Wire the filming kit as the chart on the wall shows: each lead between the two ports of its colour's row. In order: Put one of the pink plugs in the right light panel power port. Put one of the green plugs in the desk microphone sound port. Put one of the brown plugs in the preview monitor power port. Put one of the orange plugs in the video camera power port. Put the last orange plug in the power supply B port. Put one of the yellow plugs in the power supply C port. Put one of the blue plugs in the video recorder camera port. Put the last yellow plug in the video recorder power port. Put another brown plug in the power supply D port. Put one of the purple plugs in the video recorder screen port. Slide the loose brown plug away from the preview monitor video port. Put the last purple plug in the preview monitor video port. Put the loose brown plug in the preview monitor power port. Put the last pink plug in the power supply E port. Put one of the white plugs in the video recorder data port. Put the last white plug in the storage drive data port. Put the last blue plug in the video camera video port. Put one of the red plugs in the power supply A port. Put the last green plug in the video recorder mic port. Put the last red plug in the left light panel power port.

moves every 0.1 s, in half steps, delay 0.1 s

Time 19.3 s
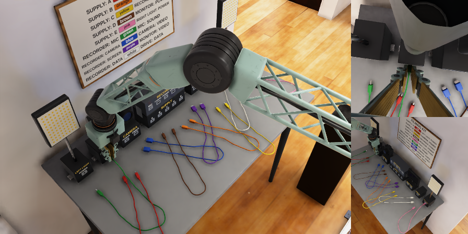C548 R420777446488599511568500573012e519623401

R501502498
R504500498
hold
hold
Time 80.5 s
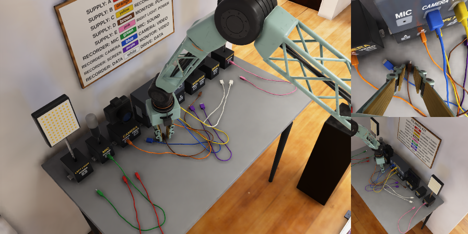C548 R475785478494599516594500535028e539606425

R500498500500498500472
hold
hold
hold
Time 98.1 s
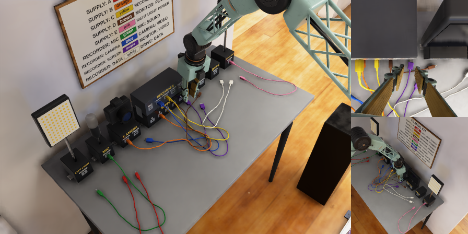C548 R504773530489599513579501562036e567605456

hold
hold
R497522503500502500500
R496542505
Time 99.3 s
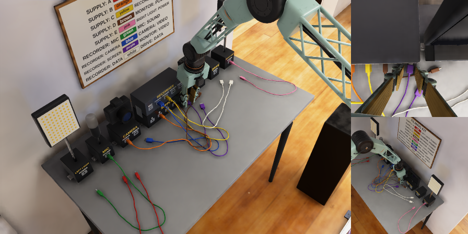C548 R503784531489599513579500561036e564614459

hold
hold
hold
hold
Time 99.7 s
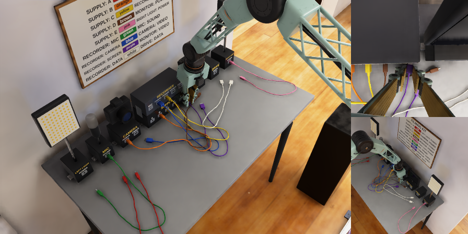C548 R503784531489599513579500561020e564614459

hold
R498482499
R497460495
R491440482500494500500
R486436467500490500500
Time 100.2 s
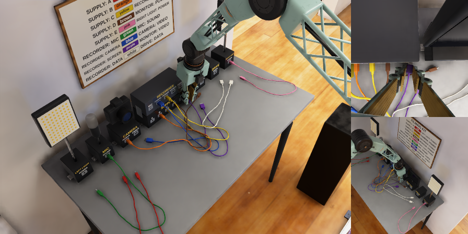C548 R502776530488598514578501563020e565607456

R481432455498488499500
R475432450498486499500
R475438452497484497500
R476446461497486497500
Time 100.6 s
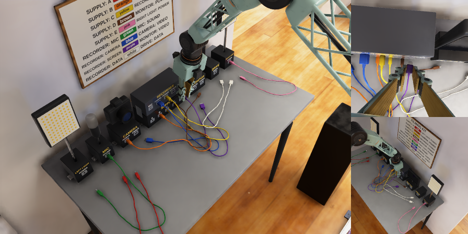C548 R498763521487598514572500569020e565598449

R474462481496492499500
R477480499
R486494507
hold
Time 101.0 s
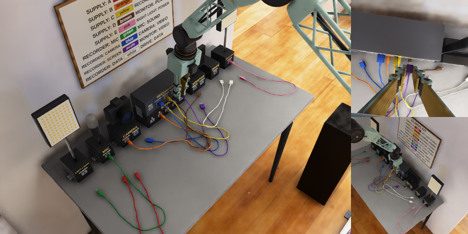C548 R493756517488599511569500573020e564593445

hold
R500502500502500501500
hold
hold
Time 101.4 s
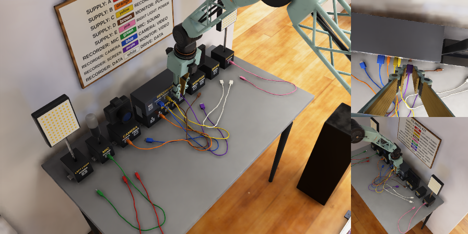C548 R493756517487599511569501573020e564594445

R497500503
R494500508
R491500511
R489500509
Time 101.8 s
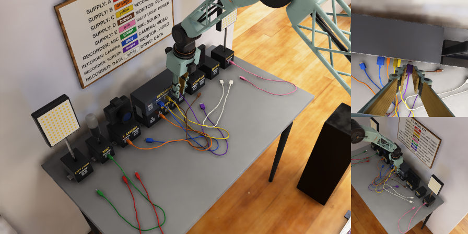C548 R492756518487599511569501573020e564594445

R492500506
hold
hold
R492500506
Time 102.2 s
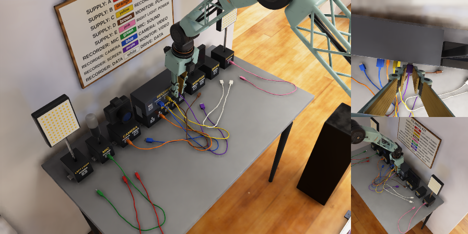C548 R491756519488599511569500573020e563596446

R487500512
R486500514
R486500514
hold
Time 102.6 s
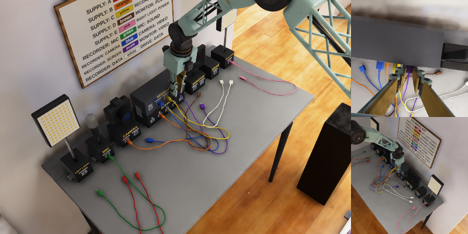C548 R490756521489599510569501573020e563597446

hold
R495500506
R499500502
R500500500
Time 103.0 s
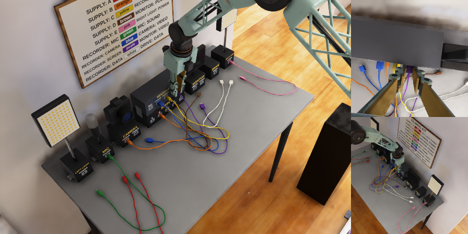C548 R490756521488599511568501573020e563597446

R501500498
hold
hold
R501500498500500500516
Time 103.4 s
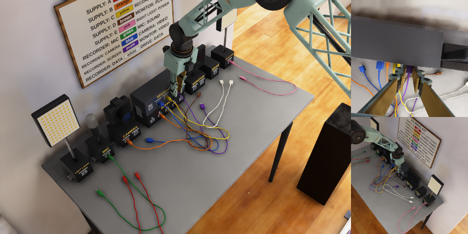C548 R490756520487599511569500573020e563596446

hold
R501500498
hold
hold
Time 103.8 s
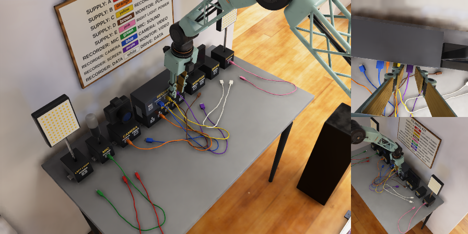C548 R490756520487599511569500573036e563596446

hold
R515484492
R530470483500502500483
R535472490497514503500
R526490504495526503500
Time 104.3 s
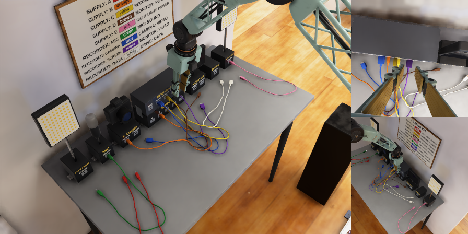C548 R494752518487598512570501571036e565592445

R520504514493532502500
R518504516493534502500
R519506518492536504500
R519510521493536505500
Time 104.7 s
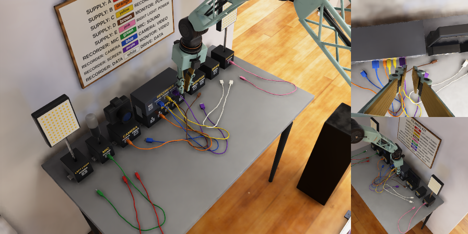C548 R499752521487599510587507548019e569591447

R520510522495536503500
R519510521495536503500
R519510521493534505500
R520508522493534505500
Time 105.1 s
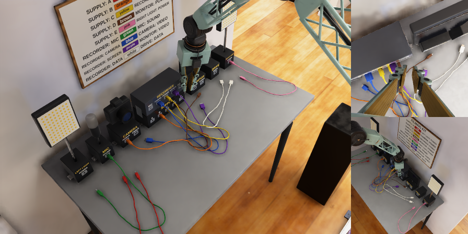C548 R503754526487599509596511525019e571592450

R522508524495536503500
R517510523495536503500
R517510523496536505500
R519510524496536505500
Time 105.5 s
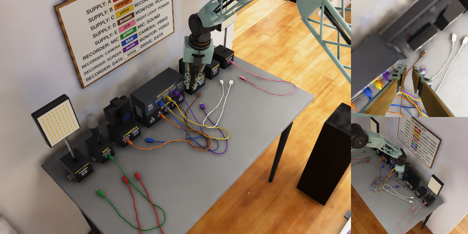C548 R507756531486599508599514497019e574594454

R519510521495534503500
R517512520493534505500
R514514517493536505500
R514520514496534505500
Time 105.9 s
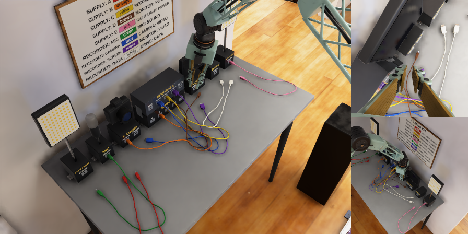C548 R511759535485599507594517470019e576597458

R512544513499522502500
R512568513499510502500
R506568508
R502546504
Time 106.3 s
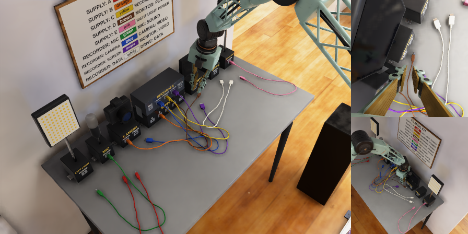C548 R514770538485599507588517456019e577603462

R500522500
R500508500
hold
hold
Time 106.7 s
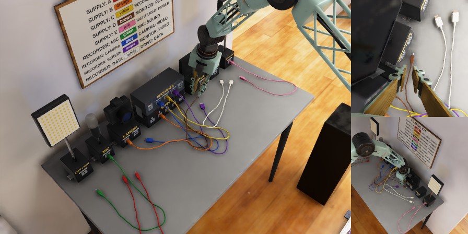C548 R514774538484598507588518456019e576607464

R500522500
R498542499500502500500
R498550499500504500500
R500538500
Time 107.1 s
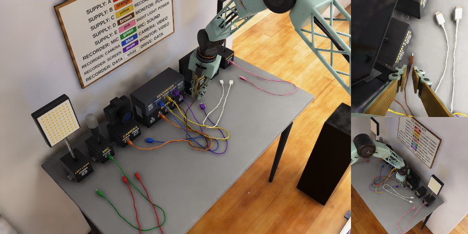C548 R514781538484599507588517455019e575611466

R500520500
hold
hold
R500498500500500500481
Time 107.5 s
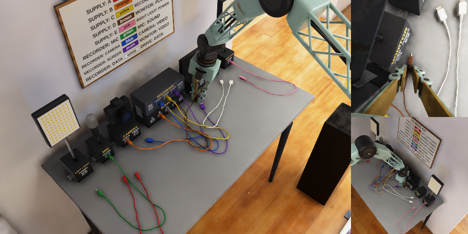C548 R514784538484598508588517455019e574614467

hold
hold
hold
hold
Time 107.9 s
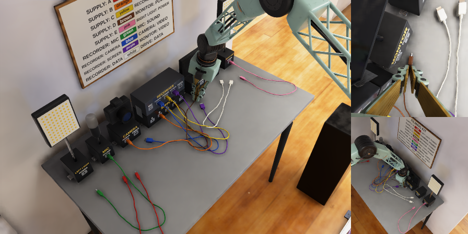C548 R514784538484598508588517455006e574614467

hold
hold
hold
hold
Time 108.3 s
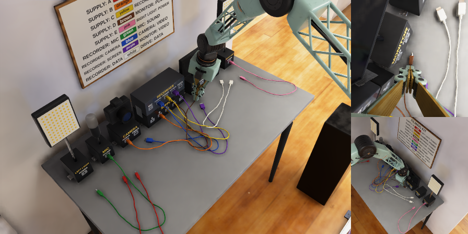C548 R514784538484598508588517455000e574614467

R500504500503500503515
R502502501503500505500
R502502501503500505500
R503504500502500507500
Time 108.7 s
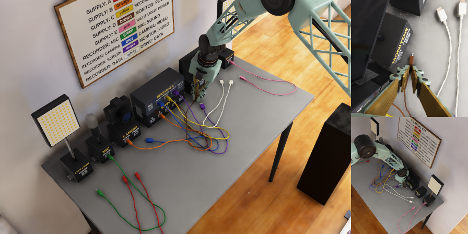C548 R514784538482598510587520455020e574613466

R501500498502500504500
hold
hold
hold
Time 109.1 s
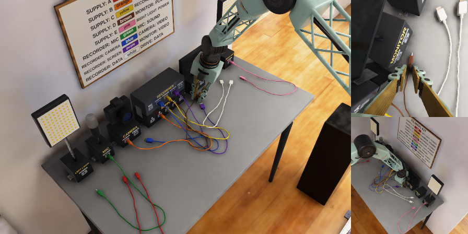C548 R514784538480597511587523456021e575612467

hold
hold
R505500510
R511500518500498500500
R513500522
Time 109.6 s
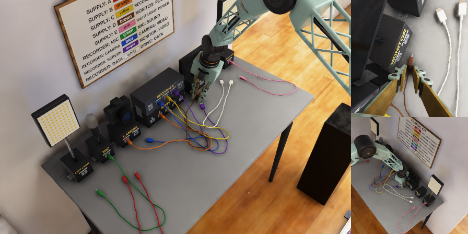C548 R515784539480597511587523456021e575612467

R513500519500498500500
R507500511500498500500
hold
hold
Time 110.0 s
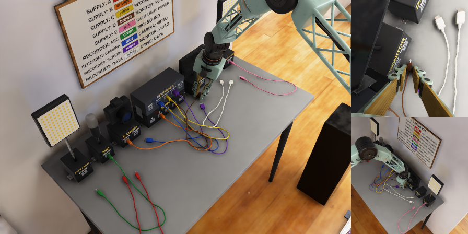C548 R517784543480597510587522457021e578613469

R500500500500500500479
hold
hold
hold
